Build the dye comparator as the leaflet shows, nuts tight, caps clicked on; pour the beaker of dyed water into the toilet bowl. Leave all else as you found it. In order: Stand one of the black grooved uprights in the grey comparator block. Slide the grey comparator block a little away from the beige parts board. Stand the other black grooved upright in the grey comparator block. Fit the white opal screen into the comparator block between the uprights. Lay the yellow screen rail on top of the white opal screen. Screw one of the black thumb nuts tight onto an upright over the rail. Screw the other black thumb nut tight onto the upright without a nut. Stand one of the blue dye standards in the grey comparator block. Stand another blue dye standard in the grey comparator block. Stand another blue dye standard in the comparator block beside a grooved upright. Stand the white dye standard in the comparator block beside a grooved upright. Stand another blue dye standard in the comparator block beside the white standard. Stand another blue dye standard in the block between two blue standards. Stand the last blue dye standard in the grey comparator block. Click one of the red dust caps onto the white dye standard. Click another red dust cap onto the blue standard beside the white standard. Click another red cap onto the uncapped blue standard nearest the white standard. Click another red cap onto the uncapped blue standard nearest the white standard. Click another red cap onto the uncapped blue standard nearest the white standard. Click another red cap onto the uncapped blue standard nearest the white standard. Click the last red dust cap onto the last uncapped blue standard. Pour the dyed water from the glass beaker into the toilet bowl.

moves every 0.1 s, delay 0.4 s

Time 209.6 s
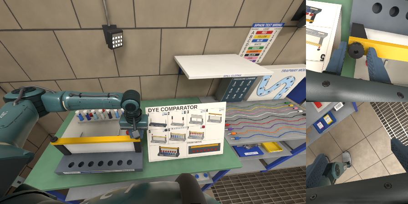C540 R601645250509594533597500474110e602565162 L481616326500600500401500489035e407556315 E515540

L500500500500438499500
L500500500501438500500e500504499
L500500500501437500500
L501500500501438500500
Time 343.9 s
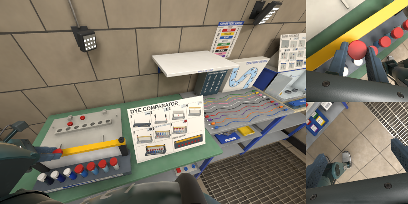C540 R601645250509594533597500474110e602565162 L407609301531584545582500442031e379522214 E515540

L500500499
hold
L500501500
L499506499
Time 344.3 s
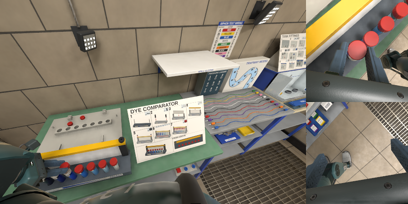C540 R601645250509594533597500474110e603565162 L409624296537584541574500433031e376530217 E515540

L498511498499501501500
L497514497
L497514497
L499512498
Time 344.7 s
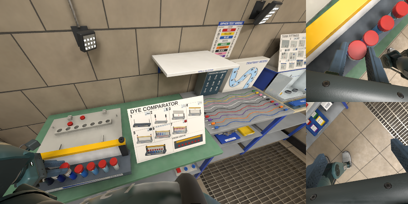C540 R601645250509594533597500474110e603565162 L409624296536584541574500433031e376529217 E515540

L500510500
L500509500
L500509500
L499508499
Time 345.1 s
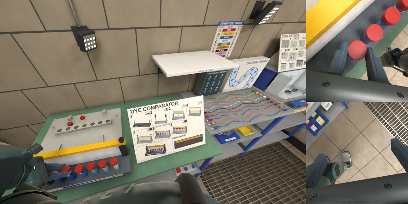C540 R601645250509594533597500474110e603565162 L408629295536584540574500432031e375531220 E515540

L499511499
hold
hold
L499508498
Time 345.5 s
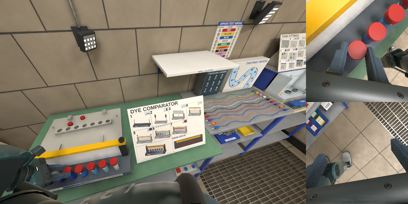C540 R601645250509594533597500474110e602565162 L408632295536584540574501432031e374533222 E515540

hold
L499507498
L500501499
L500496500
L500494500
hold
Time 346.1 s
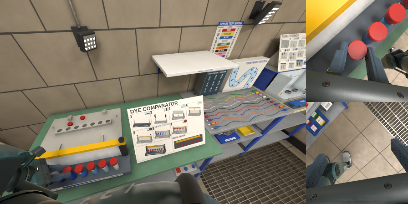C540 R601645250509594533597500474110e602565163 L408633295536584541574501433031e373534222 E515540

hold
hold
L501503500
L501505500499500500510
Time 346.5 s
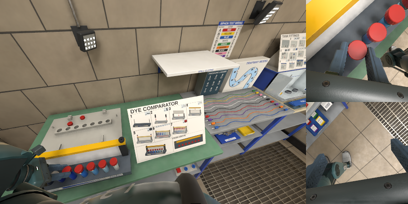C540 R601645250509594533597500474110e603565162 L408631295536585540573500432031e374532222 E515540

L500505499499500500507
hold
hold
L500497501
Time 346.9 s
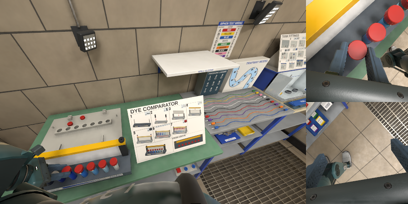C540 R601645250509594533597500474110e603565162 L408631295536584540574501432031e374532222 E515540

L500482501
L500465501e511486478
L499452502500499500500e516483471
L498447506500498500500
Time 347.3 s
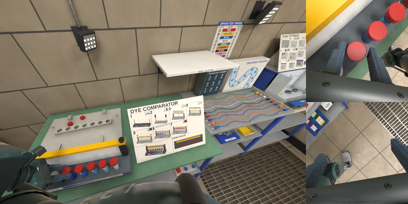C540 R601645250509594533597500474110e603565162 L408633295536585539574500432038e373533223 E515540

L496446512500496500500
L494450520500494499508
L490464533500490499500
L486482546500486500500
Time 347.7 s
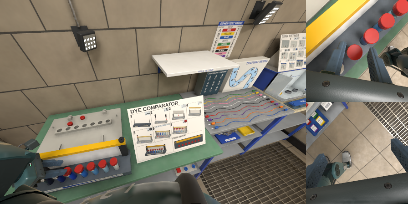C540 R601645250509594533597500474110e603565162 L408620295536585539574500433038e377527216 E515540

L483502553501484500500
L482515553501483500500
L481520552500483500500
L481519553500484500500e486514550
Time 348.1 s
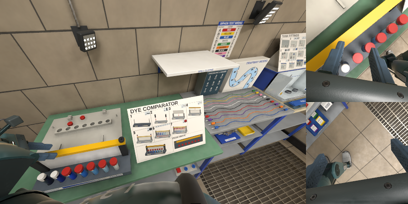C540 R601645250509594533597500474110e602565162 L405600303532585542580500439046e380521213 E515540

L479517553501484500500e490520547
L478516553501483501500e493521544
L477514553500483501500
L477512553500483501500
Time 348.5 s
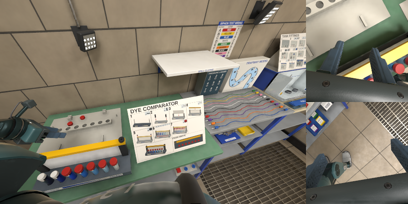C540 R601645250509594533597500474110e603565162 L398604325522585548591500459046e372521234 E515540

L475510554501483501500
L475510554501484501500
L475512552500483501500
L476515551500482501500
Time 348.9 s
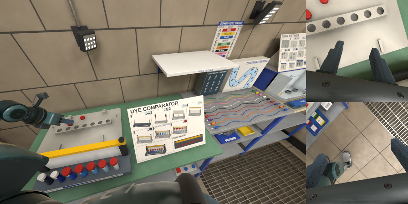C540 R601645250509594533597500474110e603565162 L390610347511585552598499481046e369530253 E515540

L478523547501481501500
L479531543501480501500
L482541534501480501500
L486547525500480501500
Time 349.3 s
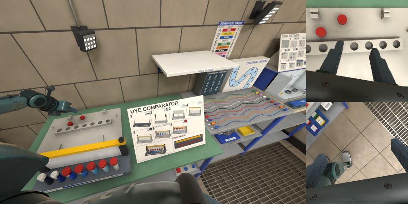C540 R601645250509594533597500474110e603565162 L380615369498585553600499505046e371540270 E515540

L491549515500482501500e529527532
L494544507501485501500
L496526503501491502500
L498510500
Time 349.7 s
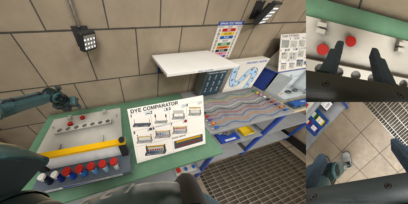C540 R601645250509594533597500474110e603565162 L372627386484584551595498532046e380553288 E515540

hold
hold
hold
L499510501500501500500
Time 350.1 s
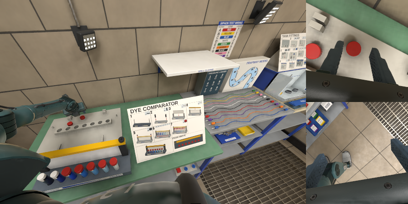C540 R601645250509594533597500474110e603564162 L369644390473584547586499551046e390562298 E515540

L498519501
L498522501
L499517501
L500513501
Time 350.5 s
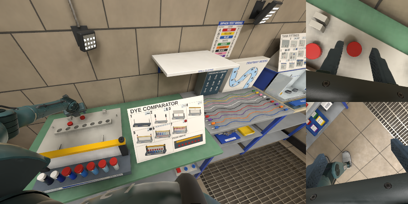C540 R601645250509594533597500474110e603564162 L369644390472584547586500551046e390562299 E515540

L500511500
L500507500
hold
hold
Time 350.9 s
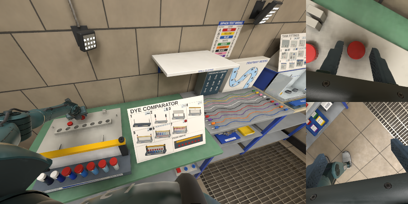C540 R601645250509594533597500474110e603564162 L368653390473584547586499551046e395568301 E515540

L500500500500500501460
L500500500500500501460
L500500500500500500460
L500499500500500500465
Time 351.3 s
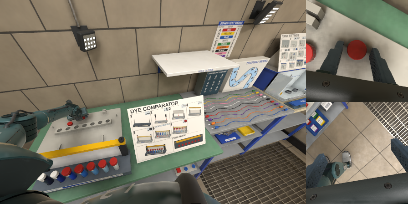C540 R601645250509594533597500474110e603564162 L368655390473584547586499551046e397570302 E515540

hold
L500500500
hold
hold
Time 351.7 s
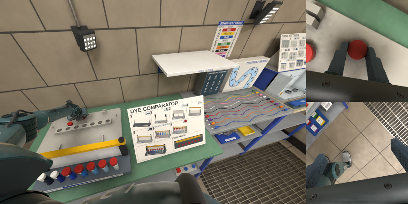C540 R601645250509594533597500474110e603564162 L368655390472584547586500551031e397570302 E515540

L500483499
L500464497500501500500
L500450492500503499500
L503448485500505499500
L504450477500507500500
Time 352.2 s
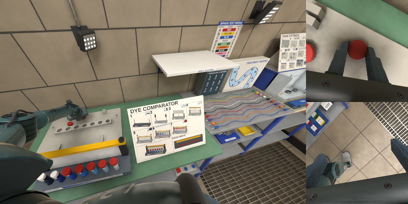C540 R601645250509594533597500474110e603564162 L368655390472584547586500551031e397570302 E515540

L505453470500510500500
L507459462499513499500
L508465457499514499500
L509470452499516499500
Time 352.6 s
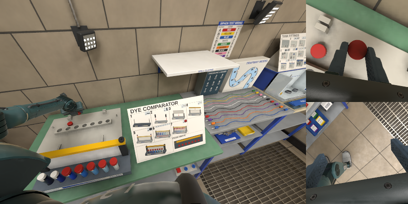C540 R601645250509594533597500474110e603564162 L369637387474584548588500547031e385558294 E515540

L510474449500517499500
L511478447500518499500e491469448
L512481447499518499500
L514483447499518499500
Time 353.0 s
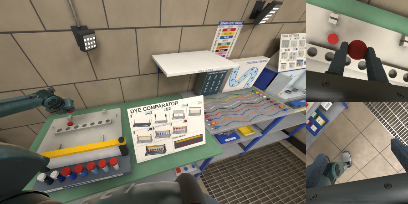C540 R601645250509594533597500474110e603565162 L372619373482584552595500532031e373544276 E515540

L515486445499518499500
L517488444500519499500e508478450
L519492444500519499500e511484450
L521496445500519499500e513492450
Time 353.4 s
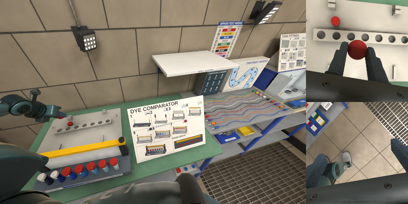C540 R601645250509594533597500474110e603565162 L376610352495584555600500508031e369531255 E515540

L522501444500518499500e515500450
L523504445500518499500e517506450
L523509447500519499500
L522521452500521499500
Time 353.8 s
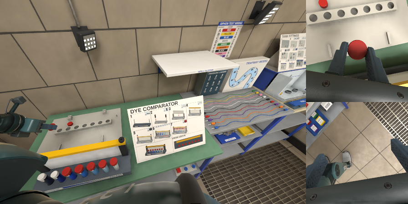C540 R601645250509594533597500474110e603565162 L383604329509584554598500483031e372522235 E515540

L519532459500522499500
L513540471500521499500e497517499
L507539484499517500500
L503526493499510501500
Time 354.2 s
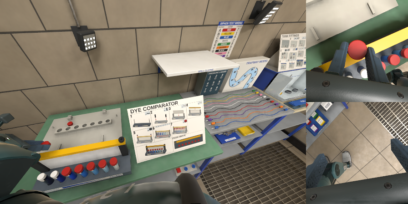C540 R601645250509594533597500474110e603565162 L392606307523584550591500458031e379523214 E515540

hold
hold
hold
hold
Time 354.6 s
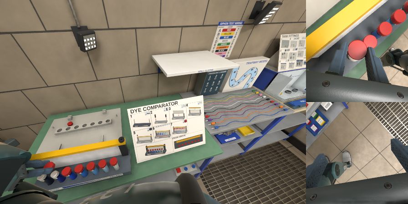C540 R601645250509594533597500474110e603565162 L397621294536584541576499434031e379531211 E515540

hold
L499500500
hold
hold
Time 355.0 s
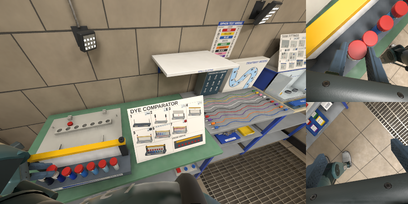C540 R601645250509594533597500474110e603565162 L398623293537584540573500432031e378532212 E515540

hold
L499506499
L497512498
L497515497
L497514497499500501500
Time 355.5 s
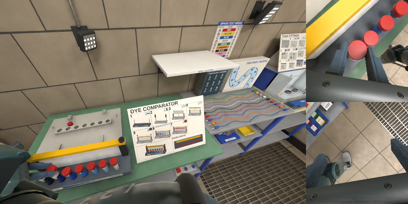C540 R601645250509594533597500474110e603565162 L397623293537584540573500432031e378532212 E515540

L498512498
L500510500
L500509500
L500509500
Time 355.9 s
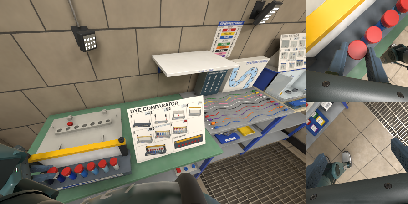C540 R601645250509594533597500474110e603565162 L396628292537584540574500432031e378534213 E515540

L500509499
L500511499
L500511499
hold
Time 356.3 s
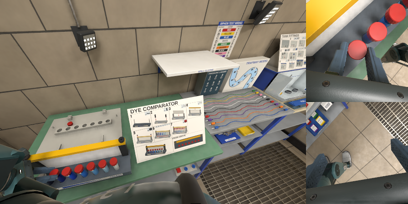C540 R601645250509594533597500474110e603565162 L396632293536584539574500432031e377536215 E515540

hold
hold
L499502499
L499496500
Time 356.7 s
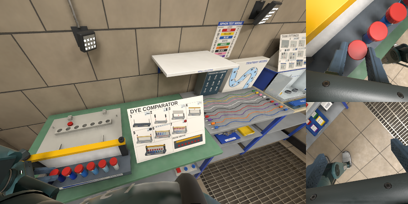C540 R601645250509594533597500474110e602565163 L396633293537584540573500432031e376538215 E515540

L500495501
L501496500500500500500
hold
L500499500
hold
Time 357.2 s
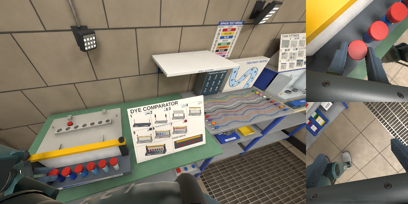C540 R601645250509594533597500474110e603565162 L396632292536585539574500432031e377536214 E515540

hold
hold
hold
hold
L500502500
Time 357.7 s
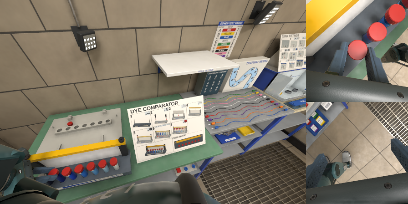C540 R601645250509594533597500474110e603565162 L396631292536585539574500432031e377536215 E515540

L500504500500500500510
L500504500500500500507
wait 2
L500497500
L500484500
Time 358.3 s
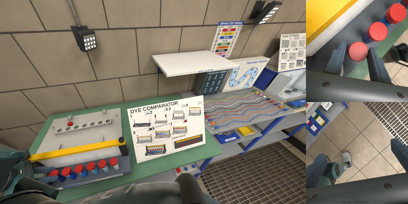C540 R601645250509594533597500474110e603565162 L396632292536585539574500432037e377536215 E515540

L500468500
L499455502500499500500
L498449504500498500500
L496447508500496500500
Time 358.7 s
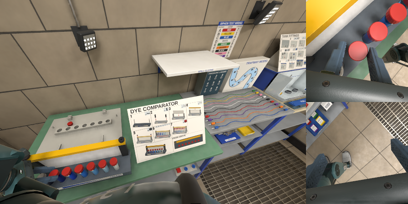C540 R601645250509594533597500474110e603565162 L396632292536585539574500432038e377536215 E515540

L493450514500494500508
L486463526499489500500
L480480537498485501500
L477502544498482501500
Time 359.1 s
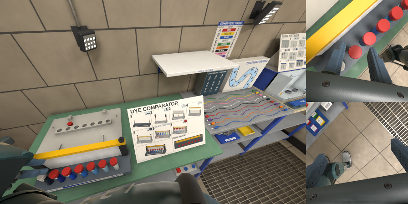C540 R601645250509594533597500474110e603565162 L395613293535585540575500434038e381528209 E515540

L477518545499481501500
L477526545499480501500
L477527544498480502500
L477528544498480502500
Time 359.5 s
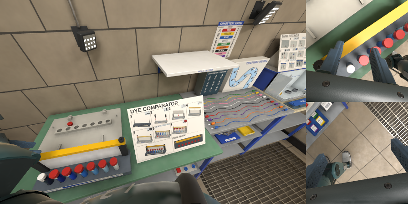C540 R601645250509594533597500474110e603565162 L389600305527586543585500447046e381520212 E515540

L478529544498481501500
L478529544498481501500
L478529543498480501500
L478528543498480501500
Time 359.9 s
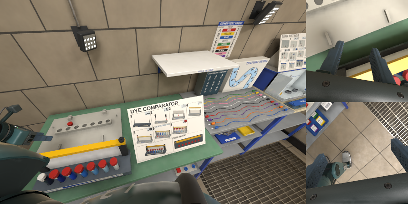C540 R601645250509594533597500474110e603565162 L380610323514588546596500472046e373519233 E515540

L478528543498480501500
L478528544498481501500
L478529543498481501500
L478528543499481501500
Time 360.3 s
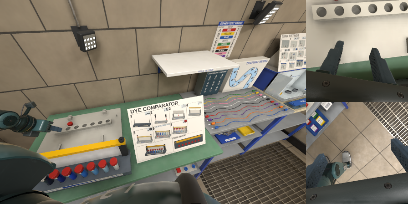C540 R601645250509594533597500474110e603565162 L371622341501589546600499500046e370526255 E515540

L479527543499481501500
L480526541498481501500
L482523538498483501500
L489515524499489501500
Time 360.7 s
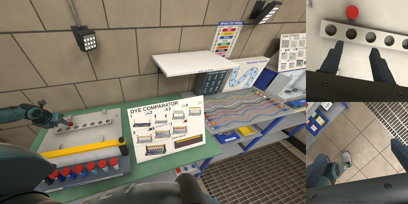C540 R601645250509594533597500474110e603565162 L363634359489590541596499527046e372541271 E515540

hold
hold
L499499500
L499501501
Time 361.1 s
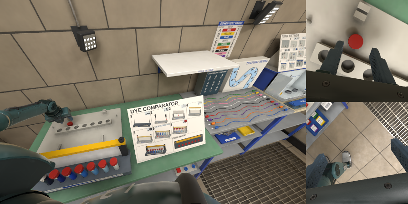C540 R601645250509594533597500474110e603565162 L355644375480592535587500550046e382559289 E515540

L498509501
L497517501
L498519501
L499517501
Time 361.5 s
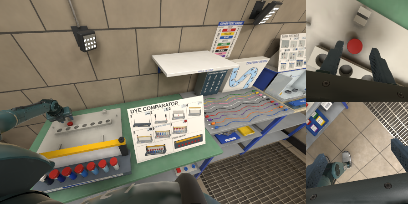C540 R601645250509594533597500474110e603565162 L355645376479591535586500551046e384561292 E515540

L500513500501501500500
L500511500
L499507500500500500500
L500503500
